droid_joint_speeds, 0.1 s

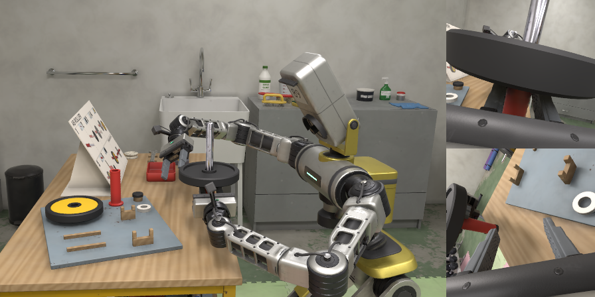R joints 97 65 -83 94 -43 61 -11, 498 -193 138, 25 82 -51, 63 -54 -56, 64. L joints 68 47 -74 104 4 40 -102, 423 0 153, -6 -96 26, -100 6 0, 33. Torso joints 230. Base. Camera 711 1316 618, -23 -94 -26, -97 23 2

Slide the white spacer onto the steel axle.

[0.05, -0.01, -0.03, -0.01, -0.48, -0.06, -0.27, 0.42, 0.00, 0.00, 0.00, 0.00, 0.00, 0.00, 0.00, 0.99, 0.000, 0.000, 0.000, 0.00]
